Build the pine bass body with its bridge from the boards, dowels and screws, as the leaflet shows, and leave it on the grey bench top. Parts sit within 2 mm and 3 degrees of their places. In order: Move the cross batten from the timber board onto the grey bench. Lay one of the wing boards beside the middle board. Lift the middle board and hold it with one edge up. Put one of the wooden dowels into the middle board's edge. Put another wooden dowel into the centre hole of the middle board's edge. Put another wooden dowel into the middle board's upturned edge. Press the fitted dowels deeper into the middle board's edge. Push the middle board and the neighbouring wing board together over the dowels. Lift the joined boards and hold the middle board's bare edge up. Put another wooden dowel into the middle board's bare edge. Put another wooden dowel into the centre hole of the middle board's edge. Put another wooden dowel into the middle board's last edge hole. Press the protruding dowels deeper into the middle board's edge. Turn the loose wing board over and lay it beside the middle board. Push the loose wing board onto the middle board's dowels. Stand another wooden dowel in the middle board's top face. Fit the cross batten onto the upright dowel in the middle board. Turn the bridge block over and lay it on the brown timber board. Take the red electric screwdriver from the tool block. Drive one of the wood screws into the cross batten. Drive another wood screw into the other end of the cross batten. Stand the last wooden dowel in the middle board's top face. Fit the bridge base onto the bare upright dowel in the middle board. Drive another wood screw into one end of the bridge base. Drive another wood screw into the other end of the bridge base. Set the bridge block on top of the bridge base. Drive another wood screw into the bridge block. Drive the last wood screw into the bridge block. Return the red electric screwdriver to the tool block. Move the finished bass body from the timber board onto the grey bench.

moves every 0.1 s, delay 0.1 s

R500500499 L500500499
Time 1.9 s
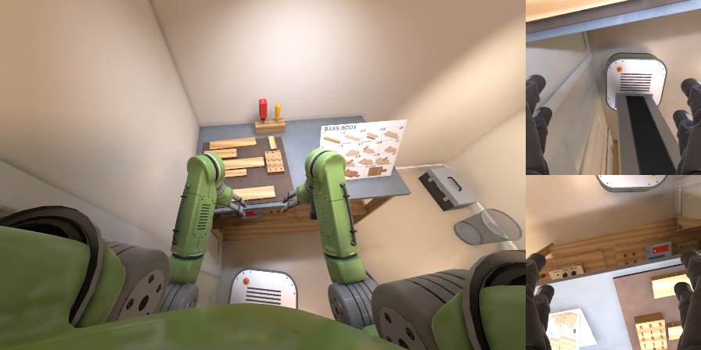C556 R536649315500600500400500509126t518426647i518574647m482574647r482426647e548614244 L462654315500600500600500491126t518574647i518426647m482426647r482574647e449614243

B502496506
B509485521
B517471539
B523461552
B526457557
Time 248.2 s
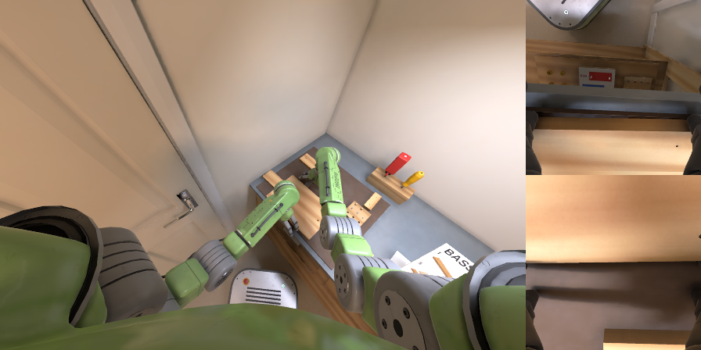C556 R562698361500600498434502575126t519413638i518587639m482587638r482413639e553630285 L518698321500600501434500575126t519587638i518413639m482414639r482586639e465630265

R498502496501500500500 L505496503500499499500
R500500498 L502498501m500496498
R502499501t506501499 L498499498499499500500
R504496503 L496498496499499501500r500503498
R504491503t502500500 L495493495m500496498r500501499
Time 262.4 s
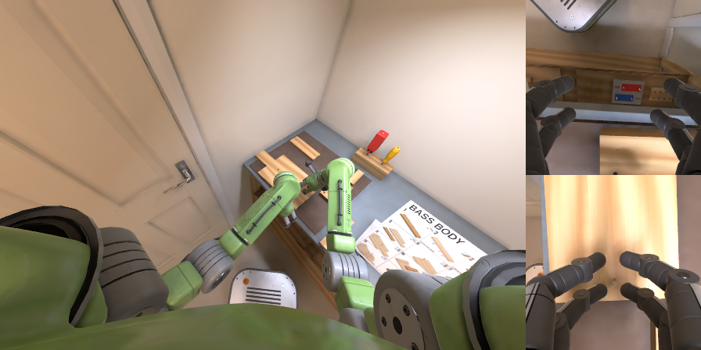C556 R547678355475592530577500564012t518486646i518514646m482515647r482485647e552632260 L516683320500600500434500575084t519555647i518455647m482454647r482547647e464625264

Lt500491500i500505500m500511500r500489500 B504500480
Lt500490500i500505500m500505500r500495500 B508500463
Lt500490500i500503500m500504500r500496500 B511501449
Lt500490500 B513501438
Lt500498500i500505499m500506499r500494499 B514501432
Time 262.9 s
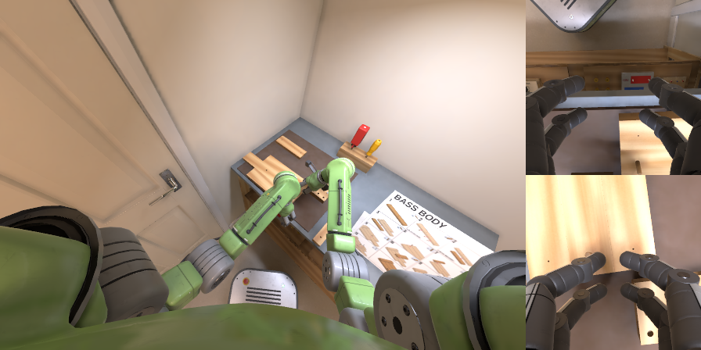C556 R548678355475592530577500564012t518486646i518514646m482515647r482485647e551632262 L517682320500600500434500575059t519540647i518465647m482465647r482536647e463625263

Lt500499500i500501500m500501500r500499500 B515500431
Lt500499500i500502500m500501500r500499500 B514500434
Lt500494499i500506499m500505499r500494499 B512500441
Lt500497500i500499500m500499500r500501500 B510501452
R499499498501500499500 B507501468
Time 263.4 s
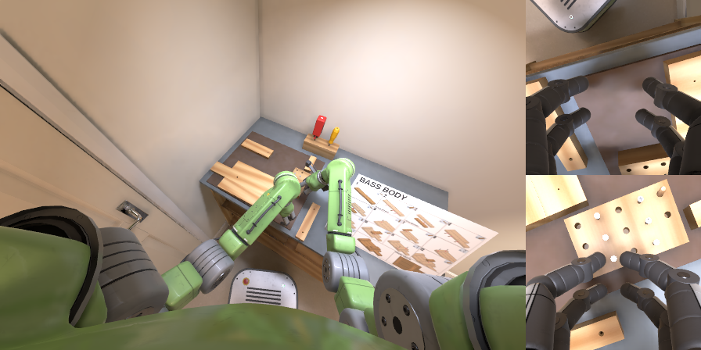C556 R547678354475592530577500564012t518486646i518514646m482515647r482485647e551632260 L516683320500600500434500575049t519534646i518470646m482470646r482531646e463625262

B503500485
hold
R499498499500500500500 Lm500499500
hold
hold
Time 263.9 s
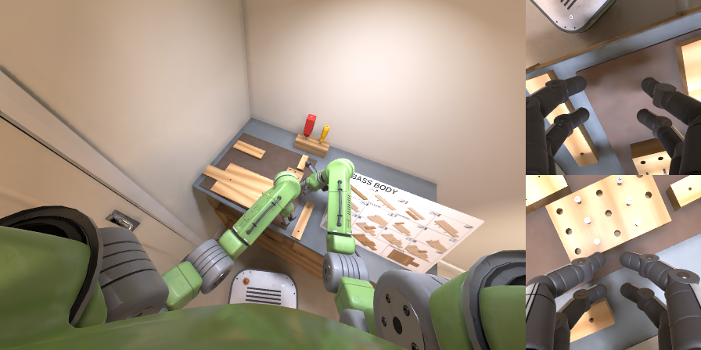C556 R548678355476592530577499564012t518486646i518514646m482515647r482485647e552632260 L517682320500600500434500575052t519534647i518466647m482467646r482534647e464625264

hold
R504489501500501500500 L511496500500496500500
R510477503500502500500 L524492499500490500500
R515465504500504500500 L539492499500484500500
R519459505500505500500 L547497499500480500500
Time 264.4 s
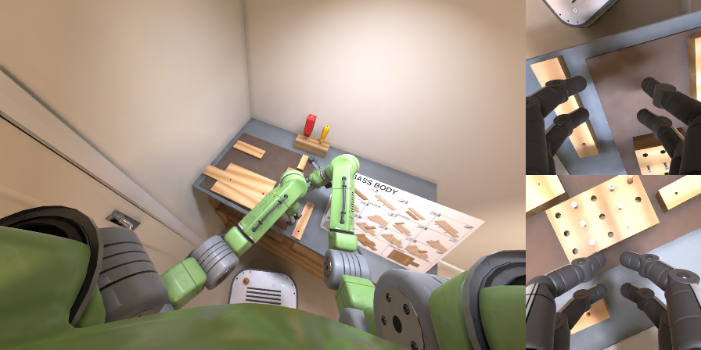C556 R551672356476592531578500562013t518486646i518514646m482515647r482485647e552630261 L524681320500600500426500568052t519534647i518466647m482466646r482534647e467624266

R519459506500504500500 L546502500501482500500
R516464506500504500500 L540507499501485499500
R511471504 L528512499500491499500
R507478502500502500500 L516513499
R503488500 L506509499
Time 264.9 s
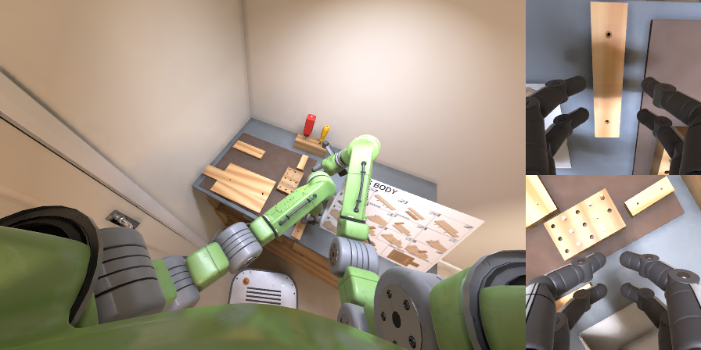C556 R559653359478592533583499556013t518486646i518514646m482515647r482485647e554623267 L543684320499600499412499547052t519534647i518466647m482466646r482534647e482619273

R500496499
hold
hold
hold
hold
L499504499
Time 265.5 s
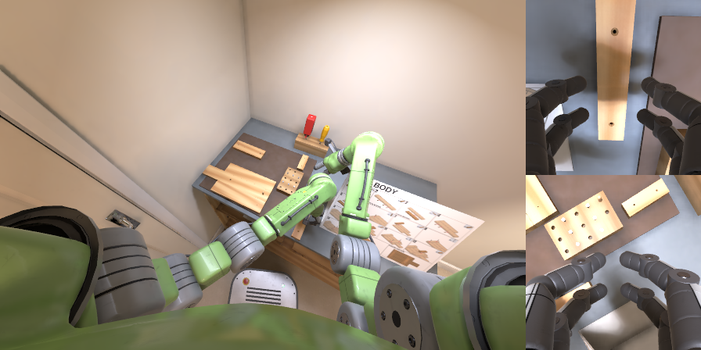C556 R560652359478592533583500556013t518486646i518514646m482515647r482485647e556622269 L545686320500600500412500547052t519534647i518466647m482466646r482534647e483619274

L499509498501501499500
L499514498
L499517499
L499517499500500500500
L500513499
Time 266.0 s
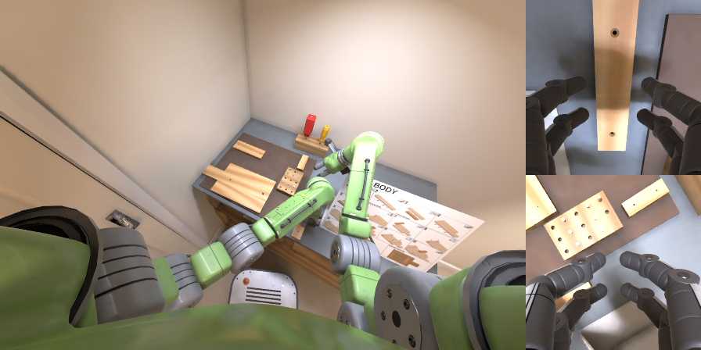C556 R560652359478592533583500556013t518486646i518514646m482515647r482485647e556622269 L545692320500600500412500548052t519534647i518466647m482466646r482534647e483621274

L499510499
L499508499
L499504499
hold
hold
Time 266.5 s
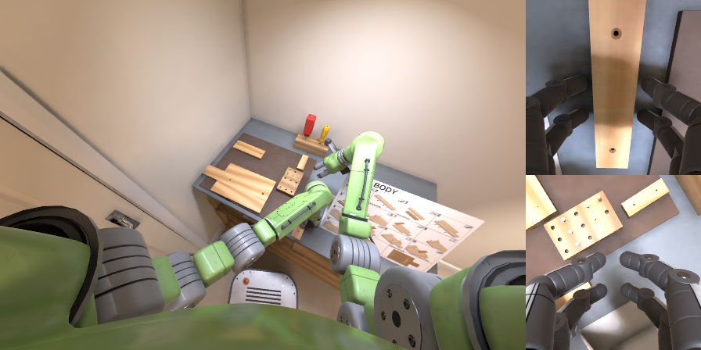C556 R560652359478592533583500556013t518486646i518514646m482515647r482485647e555622268 L545697320500600500412500548052t519534647i518466647m482466646r482534647e484623274

Lt500494500i500506500m500505500r500494500
Lt500489500i500511500m500511500r500489500
Lt500488500i500512500m500512500r500488500
Lt500496499i500506499m500506499r500494499
Lt500486494i500522492m500521492r500479492
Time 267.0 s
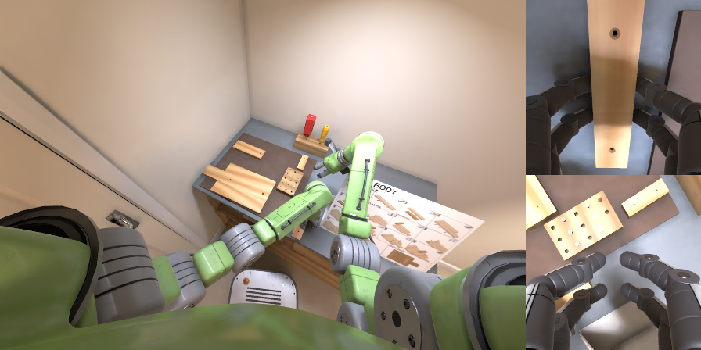C556 R560652359478592533583500556013t518486646i518514646m482515647r482485647e555622268 L545697320500600500412500548036t519526647i518474647m482473647r482526647e484623274

Lt500474488i500538482m500537482r500462482
Lt500468484i500544475m500544475r500456475
Lt500469485i500543476m500543476
Lt500470486r500457476
Lr500458477
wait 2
L499487499
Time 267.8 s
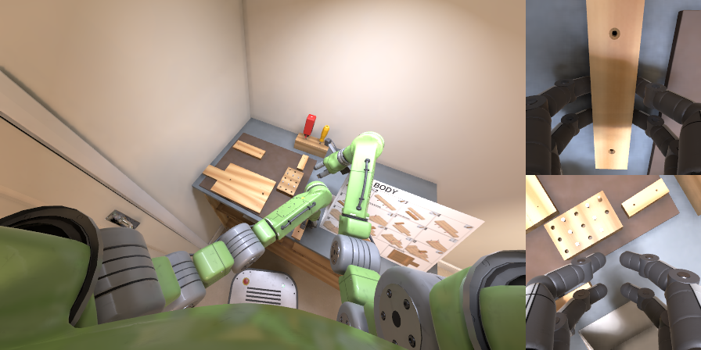C556 R560652359478592533583500556013t518486646i518514646m482515647r482485647e555622268 L545697320500600500412500548033t519524645i518475646m482475646r482524645e484623274

L498474500
L495463503
R498499499 L489459507
L477470518
L466486529499499501500
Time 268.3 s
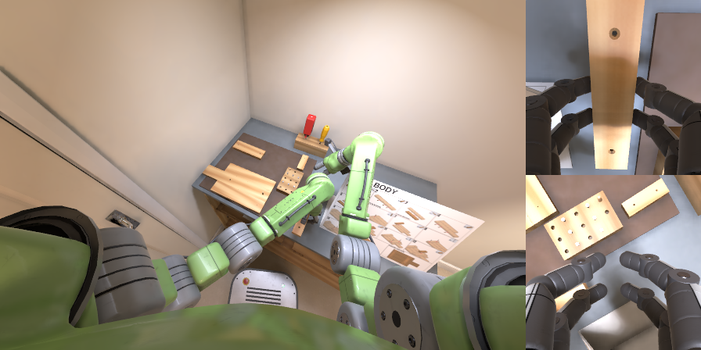C556 R560652359478592533583500556013t518486646i518514646m482515647r482485647e555622269 L543683322501600501412500548033t519524645i518475646m482475646r482524645e481619274

L461494534
L459496534500499500500
R499499499 L459497533
R498498498 L460496533501499501500
L461495533
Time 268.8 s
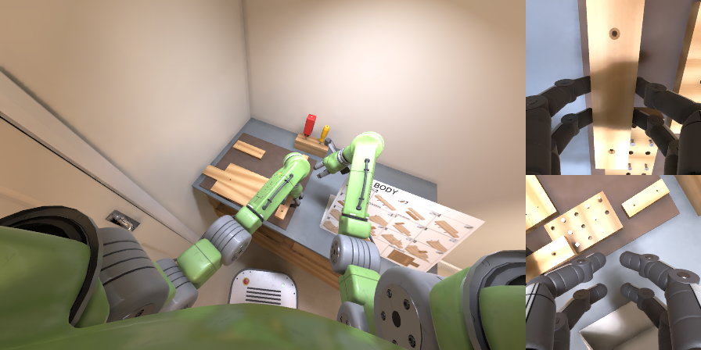C556 R560652359478592533583500556013t518486646i518514646m482515647r482485647e556622268 L524679338501600499411501546033t519524645i518475646m482475646r482524645e474619279

L461496533500499500500
Re500499501 L460497533500499500500e490501518
L461497533
L464498530501499501500
L470501525
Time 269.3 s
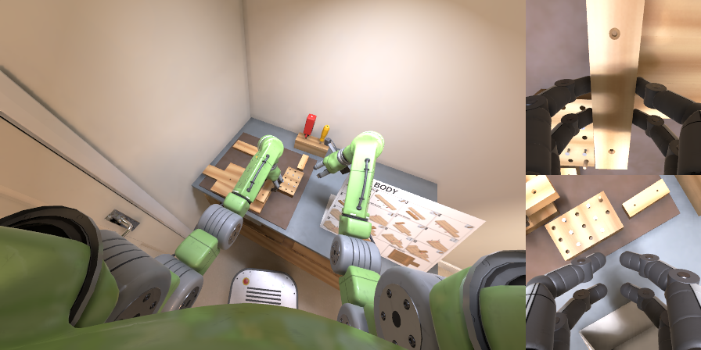C556 R559651359478592533583500556013t518486646i518514646m482515647r482485647e555621268 L503677357501600499411501545033t519524645i518475646m482475646r482524645e469618288

L481508515501499500500
L491513506
L497509500
hold
L500499499
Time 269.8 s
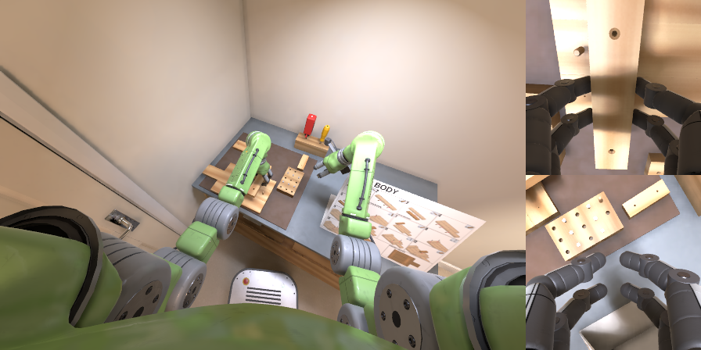C556 R560651359478592533583499556013t518486646i518514646m482515647r482485647e556621268 L494681364501600500410501544033t519524645i518475646m482475646r482524645e466618292

R499499499
L500500498
L501500495
L502500491
L504501485
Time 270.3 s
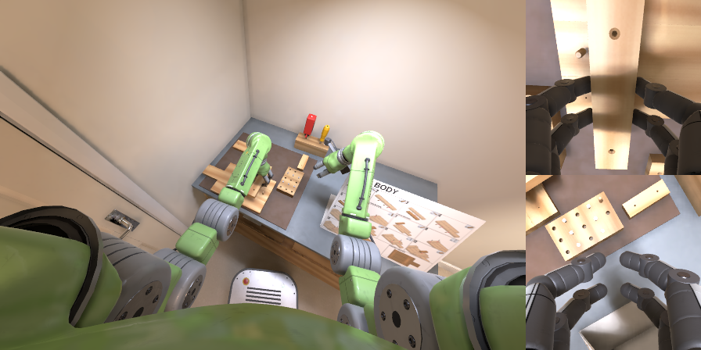C556 R559651359478592533583500556013t518486646i518514646m482515647r482485647e556621268 L494682363501600500410500544033t519524645i518475646m482475646r482524645e466618291

L505501482
L505502481
L505502481500501501500
L504502482
L503502486
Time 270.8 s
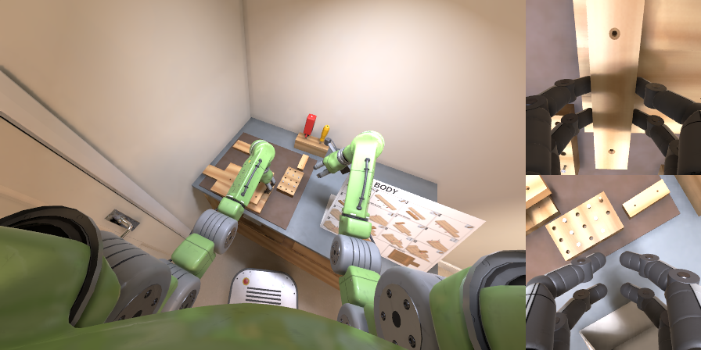C556 R559651359478592533583500556013t518486646i518514646m482515647r482485647e556621268 L497683354500600501411499545033t519524645i518475646m482475646r482524645e466621284

L502503490
L501504494
L501502497
hold
hold
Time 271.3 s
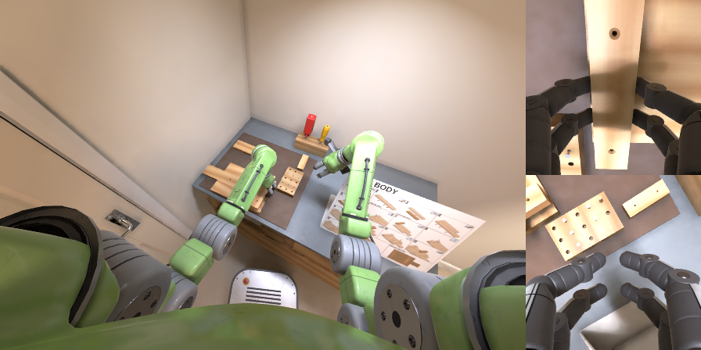C556 R559651359478592533583500556013t518486646i518514646m482515647r482485647e556621268 L498685351500600500411499545033t519524645i518475646m482475646r482524645e465622281

hold
L499500499500500499500
L498502499
L498503498
L499504498
L500505498
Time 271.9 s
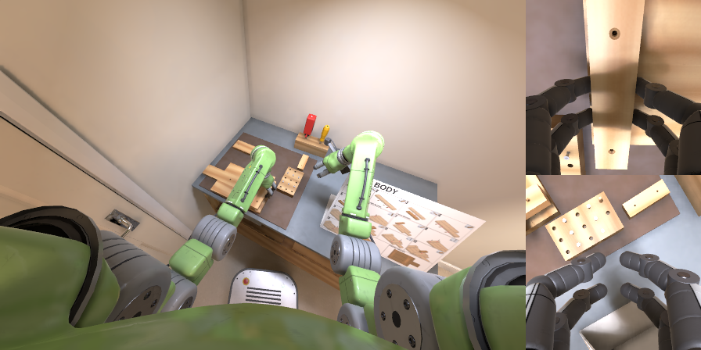C556 R559651359478592533583500556013t518486646i518514646m482515647r482485647e556621268 L498685351500600500411500545033t519524645i518475646m482475645r482524645e465623281

L499507498499500500500
L499509498
L499512497499500501500
L498514496499500501500
L498516495
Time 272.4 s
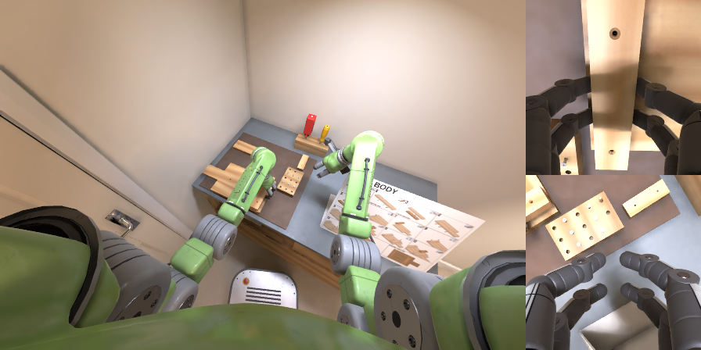C556 R559651359478592533583499556013t518486646i518514646m482515647r482485647e556621269 L498688351500600500411500545033t519524645i518475645m482475645r482524645e465623282

L497518494498500501500
L497519494
L497519493497500501500
L497518493
L496519492
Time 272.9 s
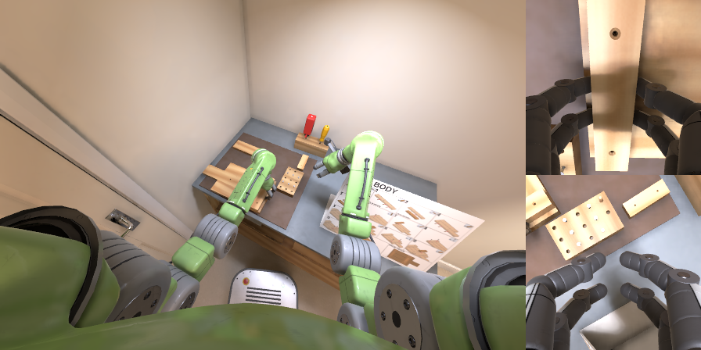C556 R559651360478592533583499556013t518486646i518514646m482515647r482485647e556621269 L498691352500600499411500545033t519524645i518476645m482476645r482524645e465624283

L496520492
L496520492497500501500
hold
hold
L497515494498500500500t500475489i500536483m500536484r500464483
L497510495499500500500t500479492i500531487m500531488r500469487
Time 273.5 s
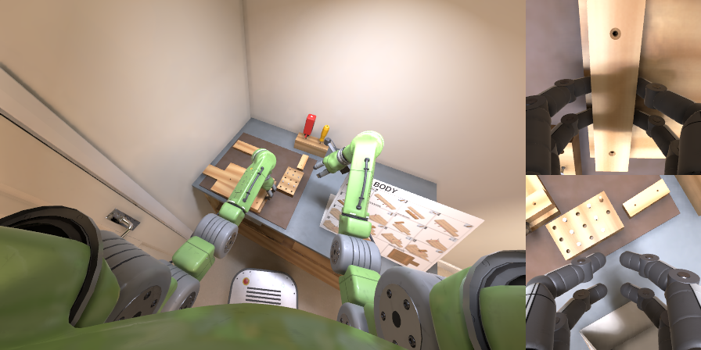C556 R559651360478592533583499556013t518486646i518514646m482515647r482485647e556621270 L498691352499600499411500545033t519524645i518476645m482476645r482525645e466624283

L498506497t500481494i500527490m500527491r500472490
L499503498500500500500t500483495i500525491m500524492r500475491
L499502498t500485495i500523492m500522492r500477492
L499501498t500486496i500521493m500521493r500478493
L499501499i500520494m500520494r500479494
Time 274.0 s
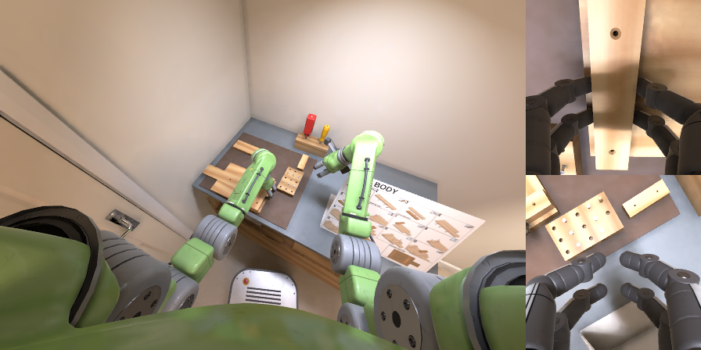C556 R559651359478592533583500556013t518486646i518514646m482515647r482485647e556621269 L498690351500600500411500545034t519525645i518475645m482475645r482525645e465624281

Lt500487496i500519494m500519494r500480494
hold
Li500518494m500518494r500481494
L499499499
hold
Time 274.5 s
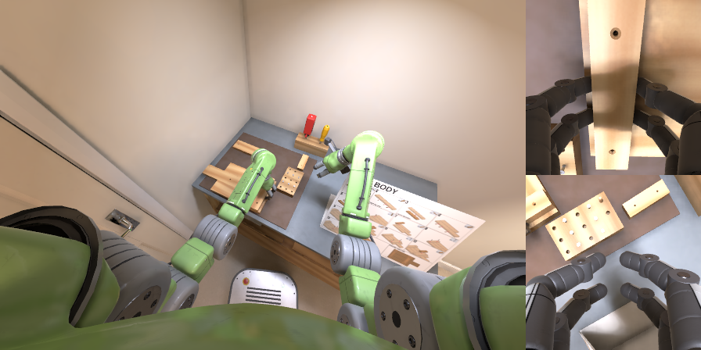C556 R559651359478592533583500556013t518486646i518514646m482515647r482485647e555621269 L498690351500600500411500545034t519525646i518475646m482475645r482525646e465624281

hold
hold
R500501500500494498500t500498500i500502500m500501500r500499500 Lt500489497i500517495m500516495r500483495
R500504502500487497500t500493500i500508500m500507500r500493500 Lt500495499i500508498m500508498r500492498
R500506504500481496500t500488500i500513500m500512500r500488500 L499498499t500501500i500499500m500500501r500500501
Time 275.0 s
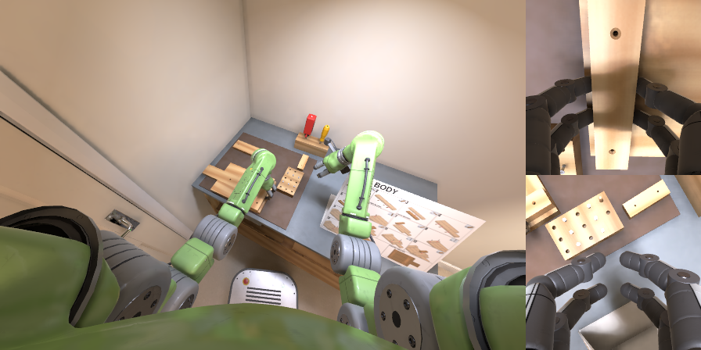C556 R559651359478592532581499558013t518485646i518514646m482515647r482485647e556621269 L498690351500600500411500545034t519525646i518475646m482475645r482526646e465624281

R500507506500477495500t500485500i500515500m500515500r500485500 L499496499m500499500r500501500
R500508506500475494500 L499489499t500501500i500499500m500499500r500501500
R500508506501474493500r500493500 L499482499t500502500i500498500m500498499r500502499
R500507505501474494500 L500477499t500504500i500497500m500497500r500503500
R500507505500475494500 L500476499i500496500m500496500r500504500
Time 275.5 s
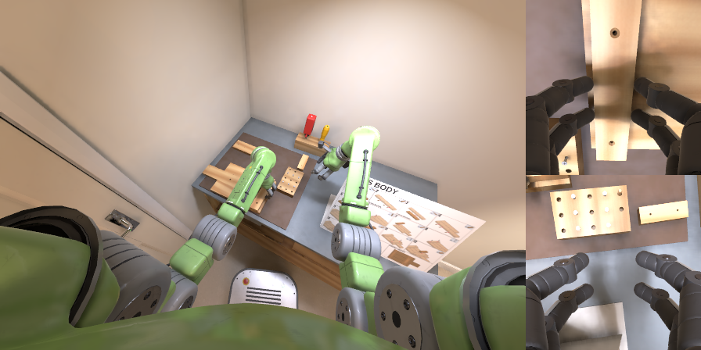C556 R560655362476594522550492586046t518469646i518530646m482530647r482470647e557619276 L498686351500600500411500545039t519527646i518473646m482473646r482527646e465622280

R500507506500475494500 L500484499
R500508506501474494500 Lt500502500i500497500m500498500r500503500
R499508506501474494500
R499508506501475494500 L499500499m500499501
R499507506501475494500
